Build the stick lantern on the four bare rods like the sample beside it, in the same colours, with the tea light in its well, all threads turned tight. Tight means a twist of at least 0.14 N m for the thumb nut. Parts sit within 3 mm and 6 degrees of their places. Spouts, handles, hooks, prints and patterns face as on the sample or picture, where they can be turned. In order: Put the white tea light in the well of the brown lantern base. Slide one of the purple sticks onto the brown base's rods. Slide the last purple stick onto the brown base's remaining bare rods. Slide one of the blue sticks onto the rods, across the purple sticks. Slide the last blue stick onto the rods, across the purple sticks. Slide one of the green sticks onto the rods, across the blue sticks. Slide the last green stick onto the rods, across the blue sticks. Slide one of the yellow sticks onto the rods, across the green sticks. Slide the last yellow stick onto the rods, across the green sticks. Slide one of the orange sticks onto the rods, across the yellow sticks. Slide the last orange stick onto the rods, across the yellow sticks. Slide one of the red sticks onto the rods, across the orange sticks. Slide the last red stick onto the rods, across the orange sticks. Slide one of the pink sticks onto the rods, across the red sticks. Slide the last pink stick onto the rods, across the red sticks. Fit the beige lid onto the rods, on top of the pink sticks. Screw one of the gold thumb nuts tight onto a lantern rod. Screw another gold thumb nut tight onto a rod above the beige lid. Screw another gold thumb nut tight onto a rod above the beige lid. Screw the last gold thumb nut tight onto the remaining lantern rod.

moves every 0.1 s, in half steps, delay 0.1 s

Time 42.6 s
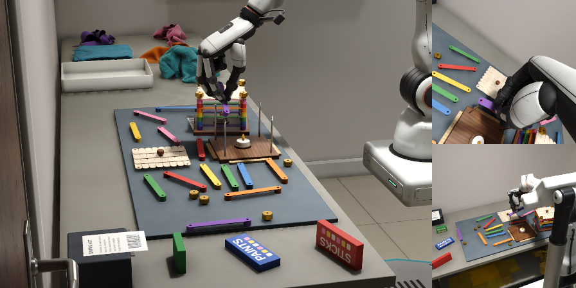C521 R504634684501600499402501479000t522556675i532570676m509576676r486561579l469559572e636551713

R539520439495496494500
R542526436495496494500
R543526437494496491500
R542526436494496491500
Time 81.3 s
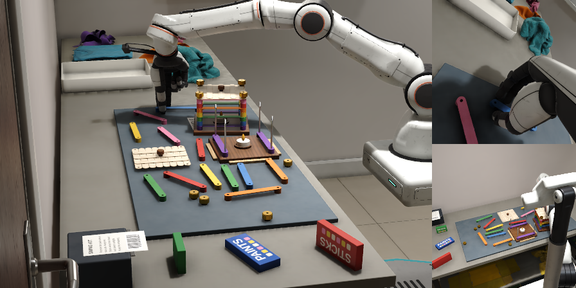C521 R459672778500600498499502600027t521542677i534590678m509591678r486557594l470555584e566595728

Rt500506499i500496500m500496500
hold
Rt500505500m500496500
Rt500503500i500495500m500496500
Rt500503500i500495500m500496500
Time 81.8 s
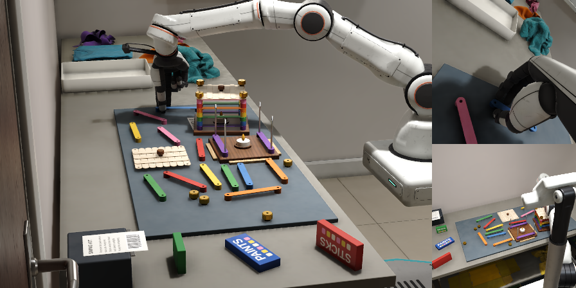C521 R459671778500600499500501600019t522547676i534589678m509587678r486557594l470555584e566595728

Rt500504500i500494500m500496500
Ri500493499m500495500
Rt500499500i499492499m500501500
Rt500504499i499496499m500498499
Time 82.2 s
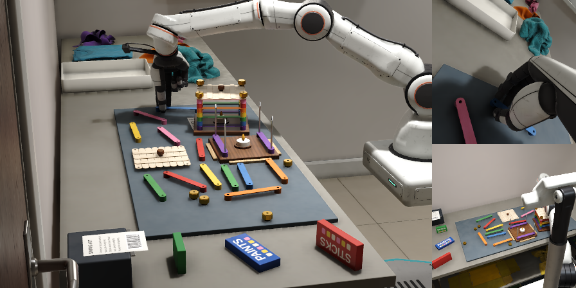C521 R459671778500600499500501600014t522549677i534586679m509583678r486557594l470555584e566595728

Rt501512497i498494498m500496498r500501496l500501498
Rt502519494i498492496m499492496r500500496l501501496
Rt502519494i498490496m499491496r500500496
R502500497i498489497m499490496r500500496l501501496
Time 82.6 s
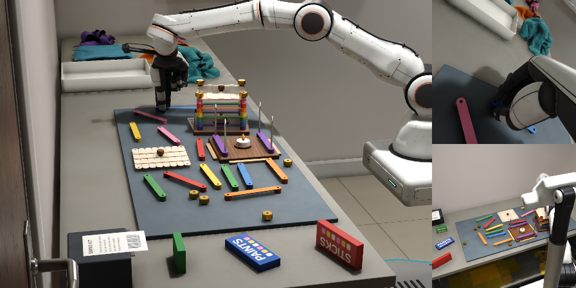C521 R459671778500600499499501600012t522551677i534585679m509583678r486558591l470556582e566595728

R502496497r500500496l501501497
R502490497r500501496l501501497
R501484498t501518494r500501496l500501497
R504474498
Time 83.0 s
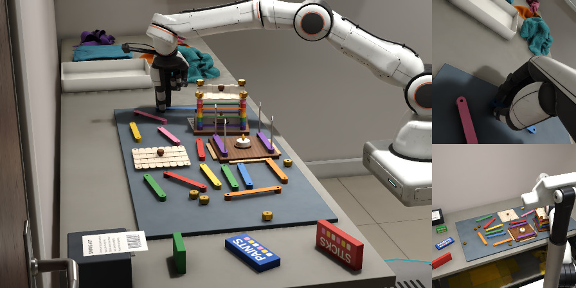C521 R459671778500600498499502600011t522551676i534584679m508583678r486557587l470557578e566595728

R508464493r500501496l500501497
R513444482502498501500i499495498r500501496l500501497
R520420473m500497499l500501497
R528398461500496500500t499493504i501499501m501501503r500498512l501497510
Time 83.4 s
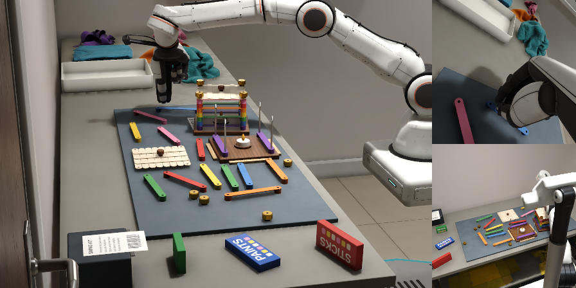C521 R460663776500600498499502600000t522563673i532577677m508575675r486559582l469559574e568591727

R534390453t499494504
R544402440501496498500m501499502
R553424424501494498500t500502501i500497501m500497501l500500503
R553452424500494497500t501506498i500497499m500497499r500501499l500500499
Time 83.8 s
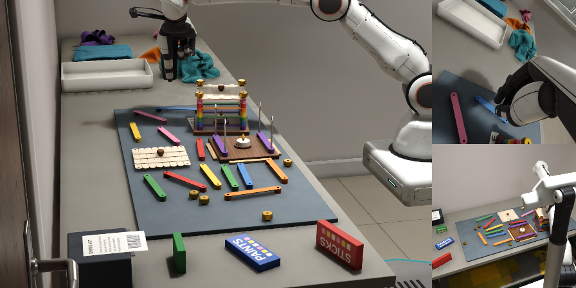C521 R466642766499600499496501600000t521557677i533576678m509576678r486556593l470555584e576579722

R533478455498496499500t502514495i499493498m499494497r500500496l500500497
Rt502520493i498491496m499491495r500500496l501501496
R502502501t501511497i499495499m499494498r500500496l502501496
Rt500502500i500499500m500498500r500500496l501501496
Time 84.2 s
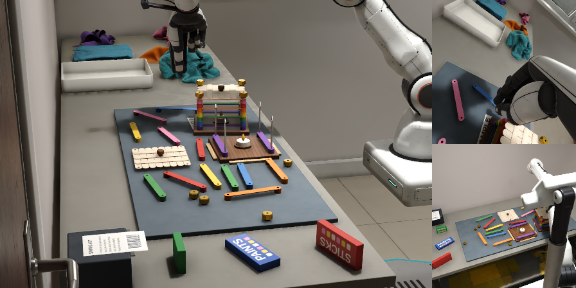C521 R473636756499600499493501600000t521561676i533573678m509573677r486557591l470556581e585571717

Rt500501500m500499500r500500496
Rr499501496l500501497
Rr499502498l500501499
Rr499502500l500500501
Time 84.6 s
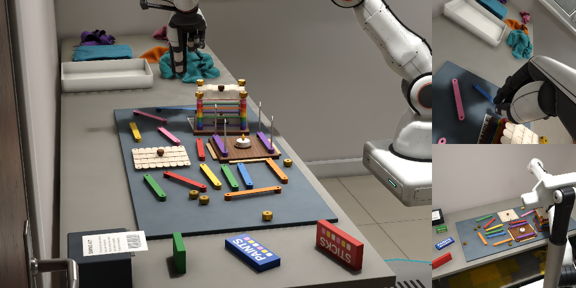C521 R473636756500600499493501600000t521560677i534574678m509574678r486557586l470557577e584571717

Rr500501502l500499502
Rr500500502l500499502
Rr500500502
Rl501500501
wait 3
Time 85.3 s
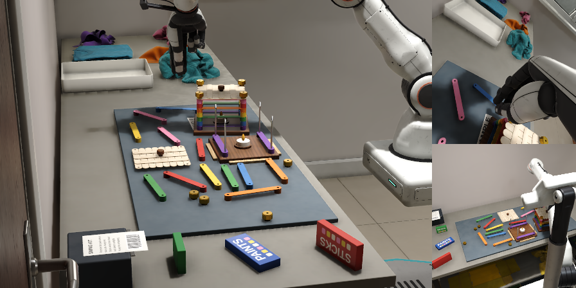C521 R473636756500600499493501600000t521560677i534574678m509574678r486558588l470557579e584571718

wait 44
R493516512500502500500
R482538529500506500500t500500499i500501500m500501500r500500501l500500501
R468566551500512500500t500491500i501509501m500509500r500500503l500500502
R458584564500514500500t500484500i502515500m500515500l500500502
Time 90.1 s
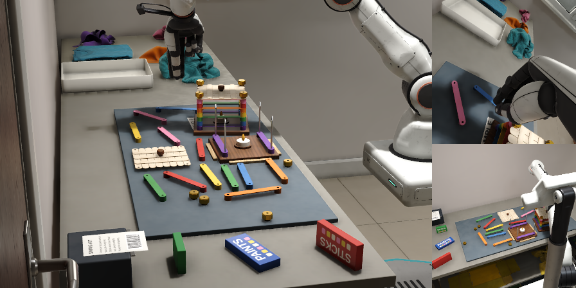C521 R470641760500600499496501600000t521559676i534575678m509574678r486558589l470557580e581574719

R457594570500516500500t500484501i500515500m500515500r500500503l500500502
R458590568499516502500r500500503l500500502
R468574551500512503500m500504500
R479554532r500499502l501499502
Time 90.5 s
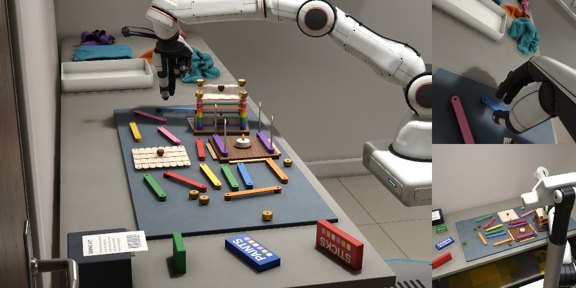C521 R461661774501600498508502600026t521543677i534591678m509590678r486558592l469557583e567592725

R491524513500502503500
hold
R501496498502500501500
hold
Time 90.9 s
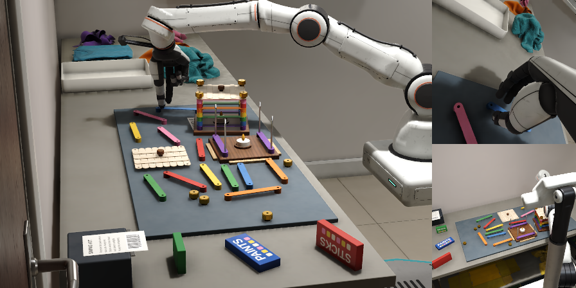C521 R459666777500600498510502600027t521542677i534591678m509591678r486557594l470556584e563599728

hold
R503512500
R503522500
R501526498
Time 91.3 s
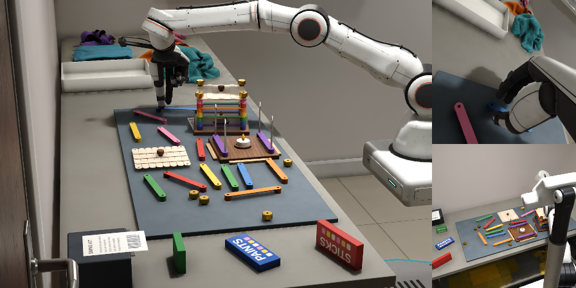C521 R459668777500600498509502600027t521542677i534591678m509591678r486557594l470556584e563599727

R501518498
R503508500
R503500500
hold
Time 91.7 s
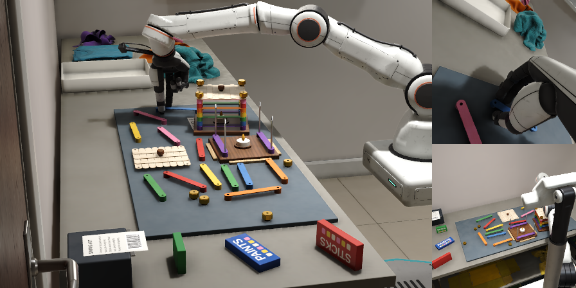C521 R459671777500600499509501600027t521542677i534591678m509591678r486557594l470556584e563599727

hold
Rt500507500i500495500m500495500
hold
Ri500494500m500495500
Rt500506500i499493500m500495500
Rt500506500i499493500m500495500
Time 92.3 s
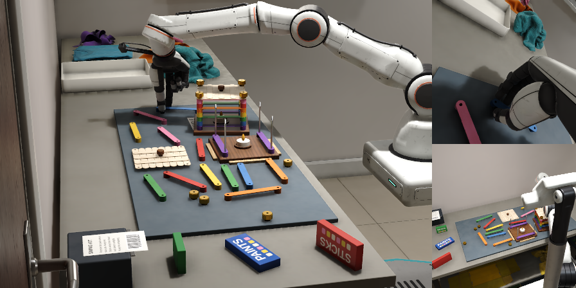C521 R459671777500600499509501600016t522549677i534587679m509586678r486557594l470556584e563599727

Rt500501499i499492499m500498500
Rt500506498i499494498m500498499
Rt501513495i499492497m500495497r500500497l500500498
Rt502521493i498491496m500492496r500500496l501500496
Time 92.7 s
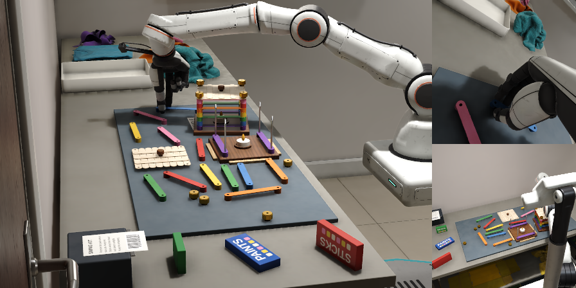C521 R459671777500600499509501600013t521549677i534584679m509584678r486557594l470556584e563599727

Rt502521493i498490496m499491496r500500496
Rm499490496r500500496l501501496
R501496498i498489497r500500496l501501496
R501490498r500500496
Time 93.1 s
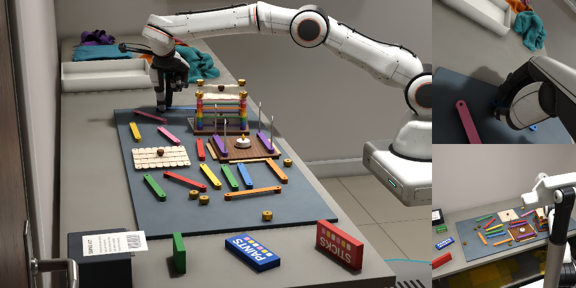C521 R459671777500600499509501600011t521552676i534584678m509584678r486557589l470556579e563600727

R503482500r500501496l500501497
R503482500r500501496l500501497
hold
R503498500r499501496l500501497
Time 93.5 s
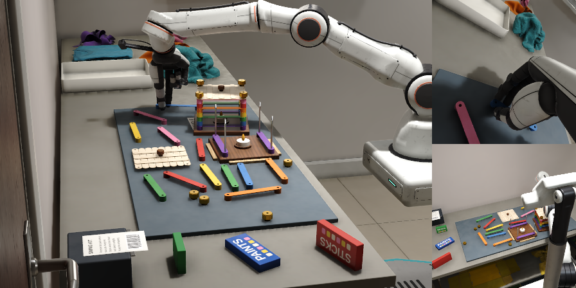C521 R459669777500600499509502600011t521551677i534583679m509584678r486558584l470558575e563599727

R503498500
hold
Rr500502499l500501499
R501494498
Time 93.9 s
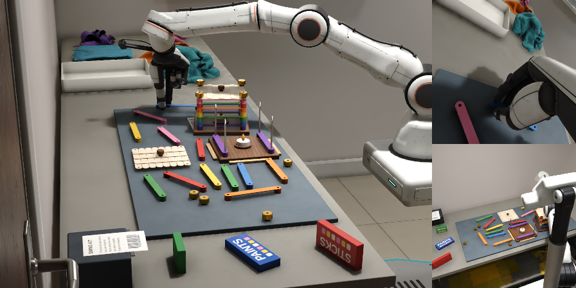C521 R459669777500600498509502600011t521551677i534583679m509584678r486558581l469559573e563599727

R504480495
R507460490r499502499
R516426482502498501500
R522400469500496500500
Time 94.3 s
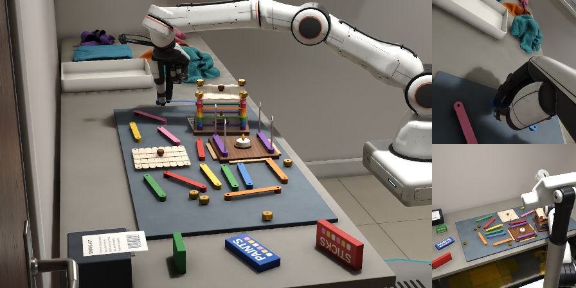C521 R460663776500600499509501600011t521551677i534583679m509584678r486561580l469559572e564598727

R529386460500494500500
R535396452501494498500
R546416434501492498500
R557442418501490498500
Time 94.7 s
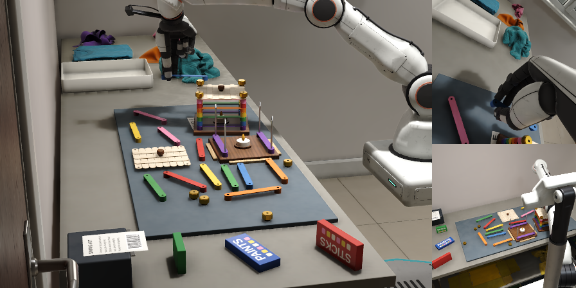C521 R466641767499600500505501600011t521551677i534583679m509584678r485561580l469559572e571585723

R566470402501490498500
R571488396501488498500
R573498393501486498500
R573498393501486498500
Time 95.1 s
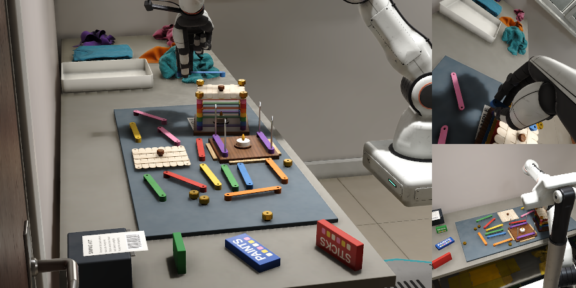C521 R479635745499600501496499600011t521551677i534583679m509584678r485561580l469559572e588568714

R575502391501488498500
R572504394501488498500
R571508396500488497500
R564510406500488497500
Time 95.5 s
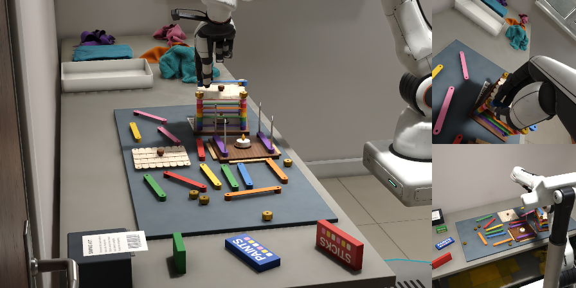C521 R494636722498600503486497599011t521551677i534583679m509584678r485561580l469559572e605559708

R549510429500492497500
R532508456498494496500
R514504481
hold
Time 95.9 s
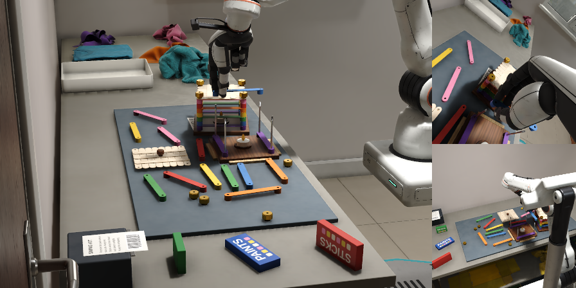C521 R504638708499600503480496598011t521551677i534583679m509584678r485561580l469559572e613555705

hold
hold
hold
hold
Rt503519494m499490495
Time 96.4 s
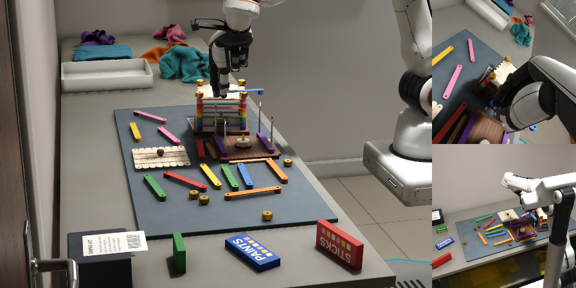C521 R503638708500600503480497598011t521551677i534583679m509584678r485561580l469559572e613556705

R502500504
hold
hold
hold
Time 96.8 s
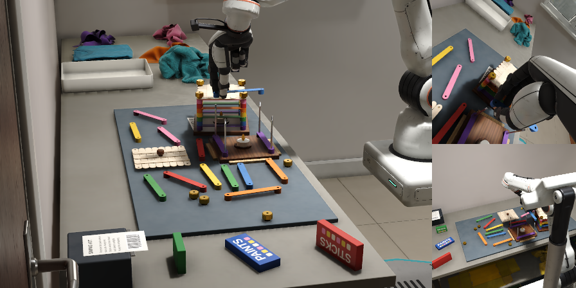C521 R503638708500600503480498598011t522551677i534583679m508583677r485561580l469559572e613555705

R501510491499498502500
R500520483496496505500
R500518490
R500510500499498502500
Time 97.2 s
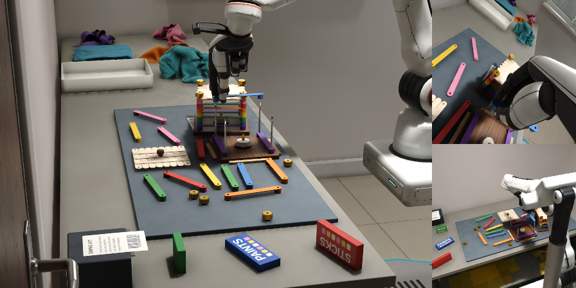C521 R503641706498600501478498598011t522551677i534583679m508583677r485561580l469559572e613555705

R501506506
R501506506
R501504506
R501504506
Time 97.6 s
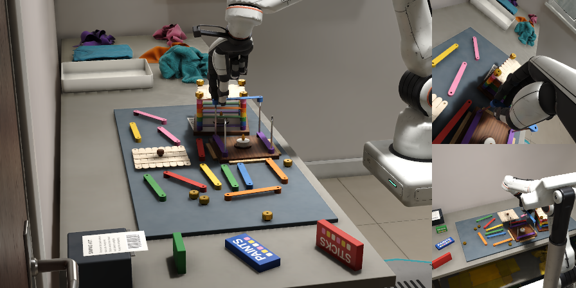C521 R503643707498600501478499598011t522551677i534583679m508583677r485561580l469559572e613555705

R500506503
R503508500
hold
hold
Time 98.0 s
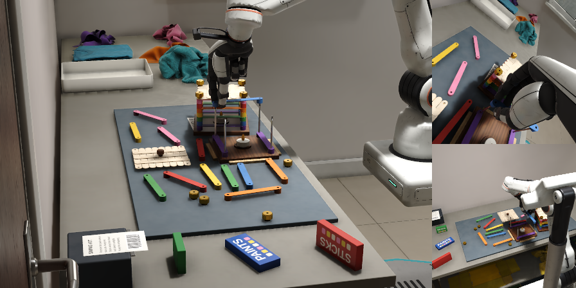C521 R503644707498600501478499597011t522551677i534583679m508583677r485561580l469559572e613555705

R502498501
hold
R502502501
R502522501502500501500
R501544498506500502500
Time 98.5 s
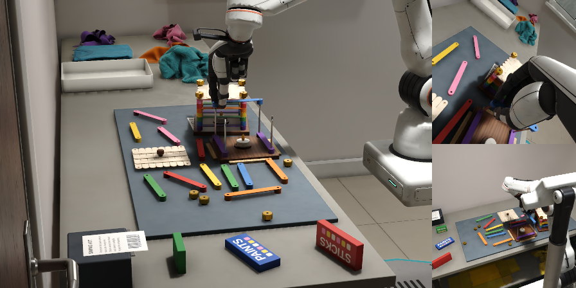C521 R503644707498600501478499597011t522551677i534583679m508583677r485561580l469559572e613556705

R501560498509500501500
R501566498509500501500
R503564500506500502500
R503552500
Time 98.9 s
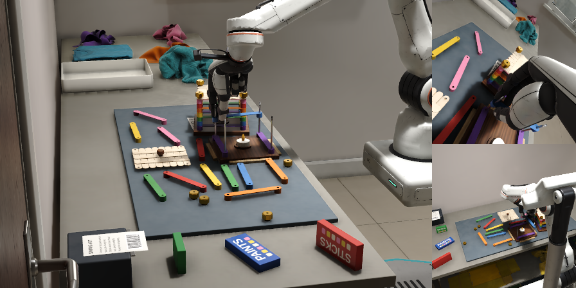C521 R503657707497600506478493597011t522551677i534583679m508583677r485561580l469559572e609557703

R502528501
R502508501
hold
hold
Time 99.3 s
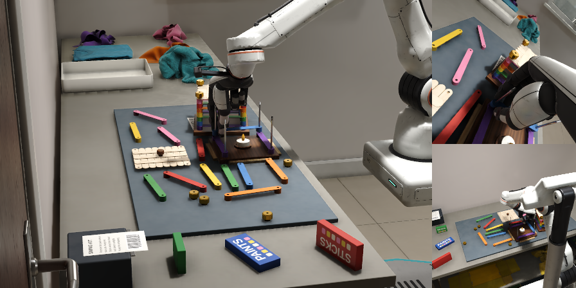C521 R503664707497600508478492597011t522551677i534583679m508583677r485561580l469559572e606559702

R502500501t501510497i499495498m500496498
Rt501500500i500499500m500499500
R502502501t500499500i500501500m500501500
Rt500499500i500502500m500501500
Rt500498500i500502500m500502500
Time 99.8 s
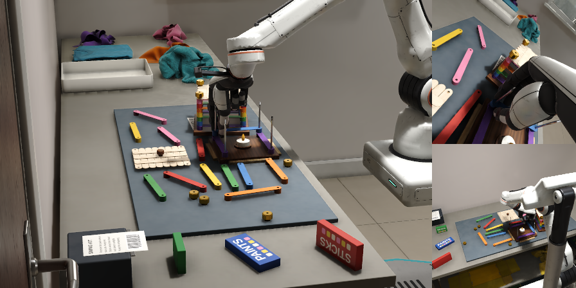C521 R503664707496600507478492597014t522549677i534584679m508584678r485561580l469559572e606559702

R502496501t500498500i500503500m500503500
R502494501t500493500i500507500m500507500r500497504l501498504
R502490501i500505499r501496505l500498504
R502478501m500503500r500497509l501497508
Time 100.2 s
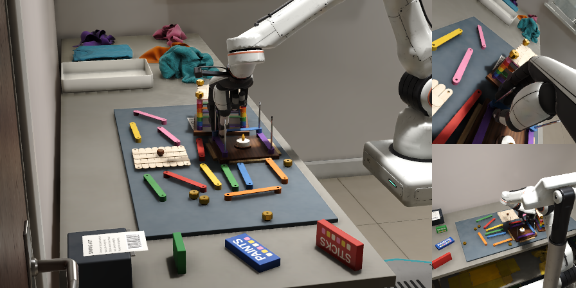C521 R503664707497600507478492597021t521546677i534588679m508588678r485560580l469559573e606559702

R502458501r500500506l500499505
R503428500500502500500r500500504l501500505
R508408496500508500500r500500503l501500502
R523416485499520502500m501500500r500500503l501500502
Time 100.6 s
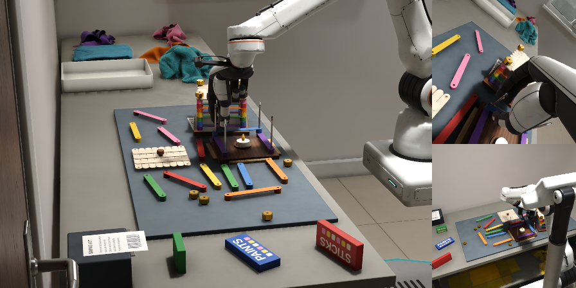C521 R503655707496600507478492597028t521542677i534591678m508591678r486558589l469557580e609557703

R539436474498534503500r500500503l500500502
R554464460496550502500r500500503l500500502
R561486450494562501500l500499502
R558500444496568499500
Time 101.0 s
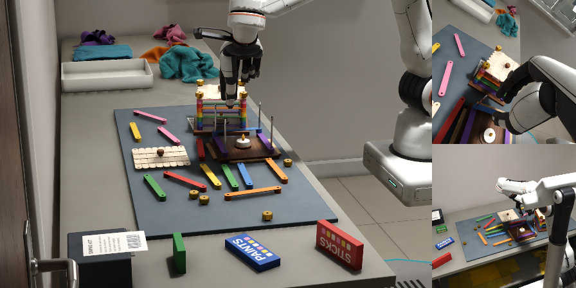C521 R510641701495600506503494600029t521542677i534591678m509591678r486557592l469556583e611556702

R552504439496572499500l501499501
R539504437493572500500
R526506434493570500500
R512516432494568498500
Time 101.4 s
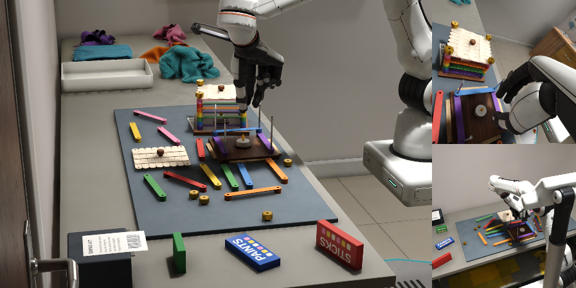C521 R521641688496600505552498586029t521542677i534591678m509591678r486557594l470555585e604561696

R503532431494568498500
R492556432493566500500
R484574437493560500500
R481582441493554500500
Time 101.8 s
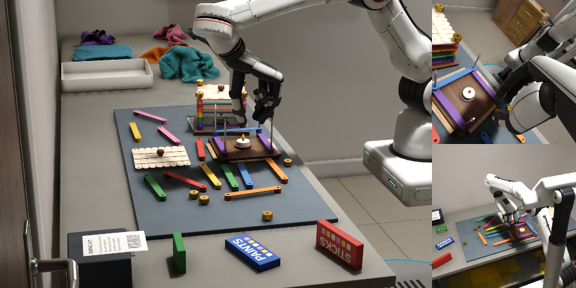C521 R521648673497600503586501550029t521541677i534591678m509591678r486557594l470555585e591570691

R482578450493546500500
R488560466493532500500
R493538482494518501500
R498518493496508502500
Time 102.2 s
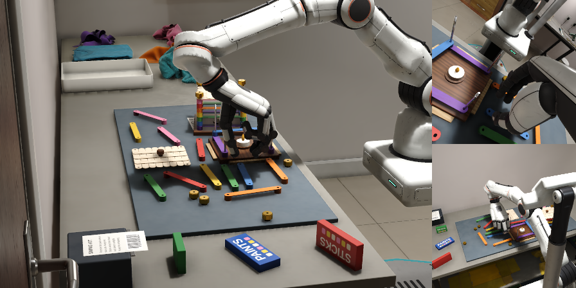C521 R518664662499600502598500519029t521541677i534591678m509591678r486557594l470555585e580580689

hold
hold
hold
R502512501497500500500
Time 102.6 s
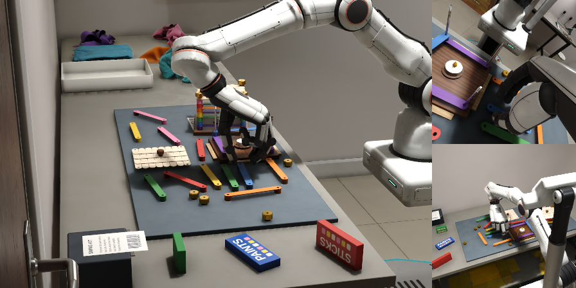C521 R517666661498600501599501515029t521541677i534591678m509591678r486557594l470555585e580580689

R500524503
R500526503
R502518501
R503508502
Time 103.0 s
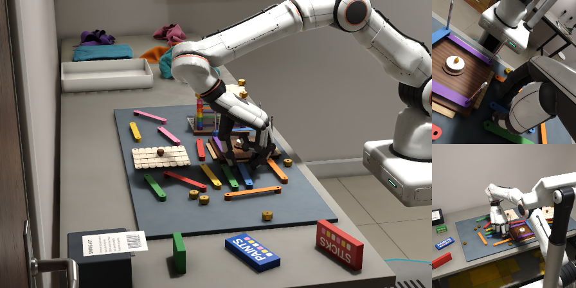C521 R517671661499600500599501515029t521541677i534591678m509591678r486557594l470555585e579581689

hold
Rt500501499
hold
Rt500504499i500498500m500498500
Rt500504500i500496500m500496500
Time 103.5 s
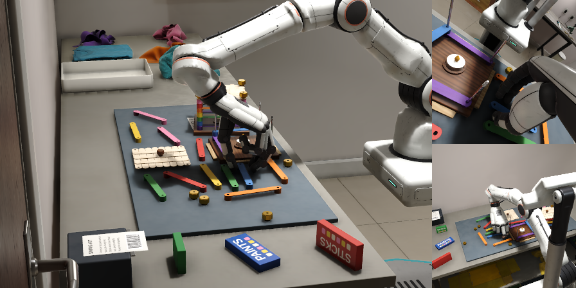C521 R517672661498600500599502515028t521542676i534591678m509591678r486557594l470555585e579581689

Rm500496500
R499500502t500503500i500495500m500495500
Rt500503500i500494500m500495500
Rt500503500m500495500
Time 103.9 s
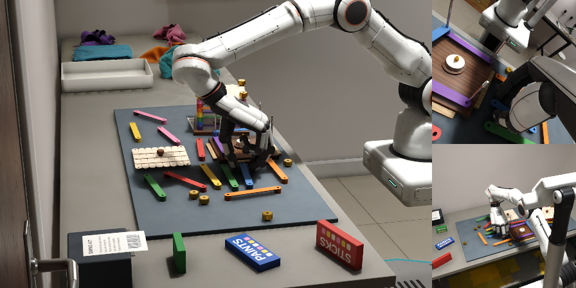C521 R517671660499600500599501515021t522546676i534589678m509587678r486557594l470555585e579581689

Rt500503500i499492499m500495500
Rt499500500i499492499m499500500
Rt500498500i499492499m500501500
Rt500504499i499496499m500498499
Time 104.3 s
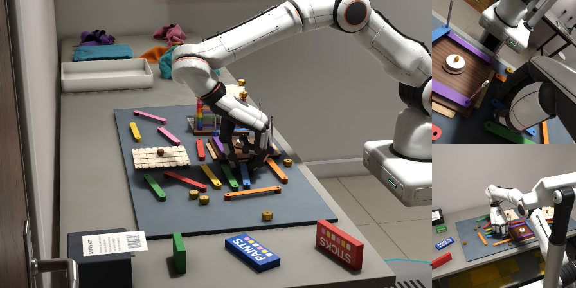C521 R517671661499600500599501515015t522548677i534585679m509582678r486557594l470555585e579581689

Rt501512497i499494498m500494498r500500497l500501497
Rt502519494i498492496m499490496r500500496l501500496
Rt502518494i498490496r500500496l501501496
R500498503m499490496r500500496l501501496
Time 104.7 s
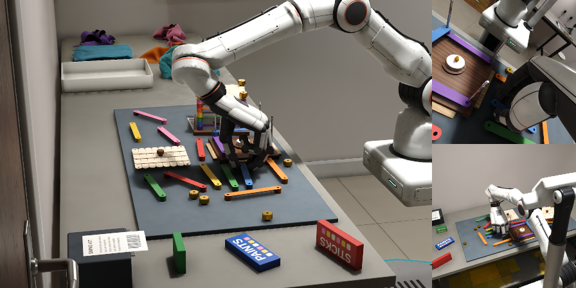C521 R517671661499600500599501515012t522549676i534583679m509582678r486557591l470556582e579581689

R502492501r500500496l501501496
R502486501t501517495r500501496
R502482501r500501496l500501497
Rt501513496m500494498r500501496l500501497
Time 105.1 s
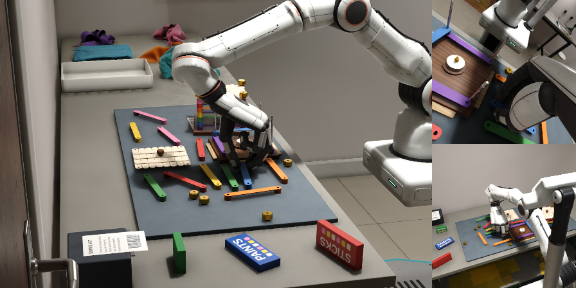C521 R517670661498600500599502515005t522553675i533580677m508578677r486557586l471557578e579581689

Rt501511496m500495498r499501496l500501497
Rt501512496i499495498r499501496l500501497
hold
R502498501500500503500r500502498l500501498
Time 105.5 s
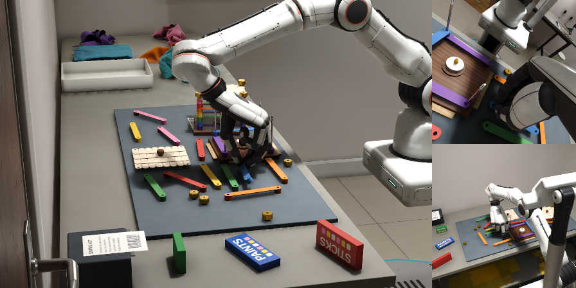C521 R517669661498600499599502515000t522556674i533577676m509576676r486558582l470558574e579580689

R506498502502500511500
R511498498505500521500
R514498498506500526500
R514500498504500525500
